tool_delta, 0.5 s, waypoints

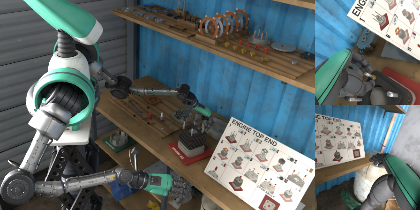R 98 872 824, 47 81 35, 88 -39 -27, 96, tips 15 -21 118, 21 115 119, 4 116 120, -12 116 116, -28 111 97. L 267 874 1232, 5 100 1, -100 5 0, 20, tips 15 -29 124, 23 -65 125, 6 -64 125, -10 -41 66, -21 -39 59. Base. Camera 1038, 2 52 85, 100 -5 0

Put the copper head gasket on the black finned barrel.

R500500500500500500499t500500500i500500500m500500499r500500500l500502499 L500498468500500500499t500500500i500500500m500500500r500500500l500500499 B500500500
